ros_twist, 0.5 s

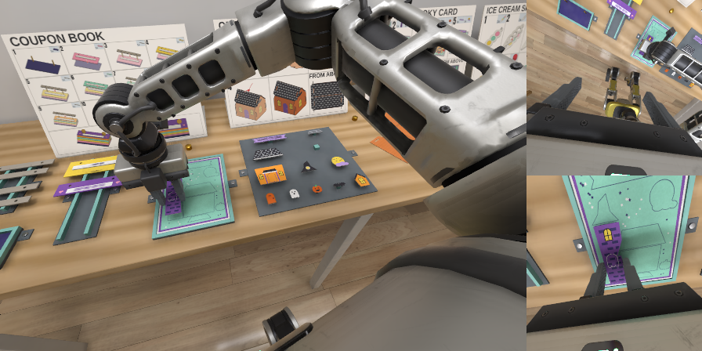R 440 19 36, 0 0 -100, -18 -98 0, 30. L 362 178 454, 0 0 -100, 0 -100 0, 110. Base. Head -27 48. Camera 110 -36 406, 59 -30 -75, -46 -89 0

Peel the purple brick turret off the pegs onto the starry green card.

right_twist: {linear: {x: 0.000, y: 0.006, z: -0.026}, angular: {x: 0.00, y: 0.00, z: 0.00}}
right_gripper: {position: 0.000}
left_twist: {linear: {x: 0.000, y: 0.000, z: 0.000}, angular: {x: 0.00, y: 0.00, z: 0.00}}
left_gripper: {position: 0.110}
cmd_vel: {linear: {x: 0.000, y: 0.000}, angular: {z: 0.000}}
head: {pan: 0.00, tilt: 0.00}
